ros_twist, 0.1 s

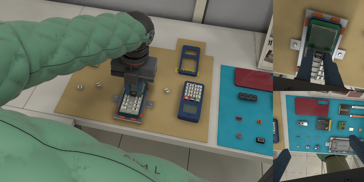R 593 81 1110, 0 0 -100, 0 -100 0, 110. L 603 502 850, 0 0 -100, -29 -96 0, 20. Base. Camera 98 547 1458, 64 -7 -77, -8 -100 2

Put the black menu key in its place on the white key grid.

right_twist: {linear: {x: 0.000, y: 0.000, z: 0.000}, angular: {x: 0.00, y: 0.00, z: 0.00}}
right_gripper: {position: 0.110}
left_twist: {linear: {x: 0.000, y: 0.007, z: -0.001}, angular: {x: 0.00, y: 0.00, z: 0.00}}
left_gripper: {position: 0.011}
cmd_vel: {linear: {x: 0.000, y: 0.000}, angular: {z: 0.00}}
